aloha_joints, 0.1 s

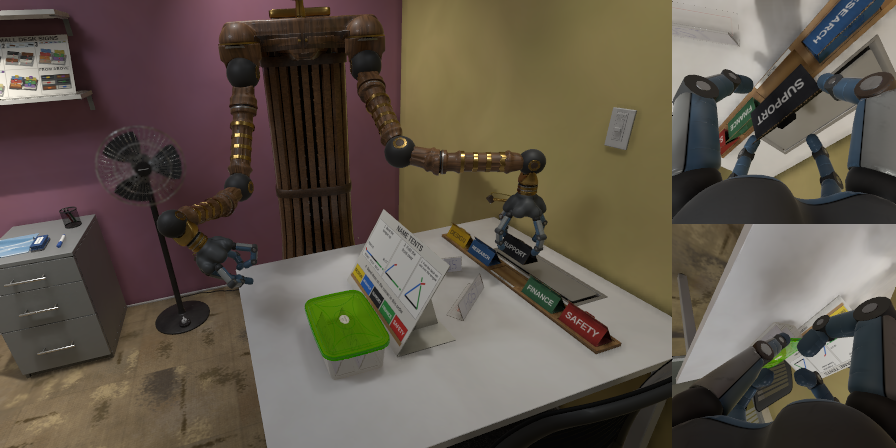R joints 12 24 7 77 38 -112 -103, 687 -237 155, -2 66 -75, -10 75 65, 15, tips 0 0 179, 35 0 132, 0 34 132, -34 0 132. L joints 3 53 77 74 -51 -90 -60, 604 683 155, 0 0 -100, -98 -21 0, 126, tips 0 73 179, 69 0 179, 0 -73 179, -69 0 179. Torso joints 454. Base. Camera 1748 -27 814, -90 6 -42, 9 99 -5
[0.046, 0.932, 1.348, 1.297, -0.892, -1.575, -1.052, 0.65, 0.000, 0.073, 0.179, 0.069, 0.000, 0.179, 0.000, -0.073, 0.179, -0.069, 0.000, 0.179, 0.204, 0.424, 0.125, 1.349, 0.672, -1.952, -1.795, 0.08, 0.000, 0.000, 0.179, 0.035, 0.000, 0.132, 0.000, 0.034, 0.132, -0.034, 0.000, 0.132, 0.454, 0.000, 0.000, 0.000]

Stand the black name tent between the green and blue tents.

[0.050, 0.922, 1.352, 1.300, -0.882, -1.568, -1.059, 0.57, 0.000, 0.071, 0.178, 0.068, 0.000, 0.179, 0.000, -0.069, 0.179, -0.068, 0.001, 0.179, 0.204, 0.425, 0.125, 1.347, 0.671, -1.952, -1.796, 0.08, 0.000, 0.000, 0.179, 0.035, 0.000, 0.132, 0.000, 0.034, 0.132, -0.034, 0.000, 0.132, 0.454, 0.000, 0.000, 0.000]
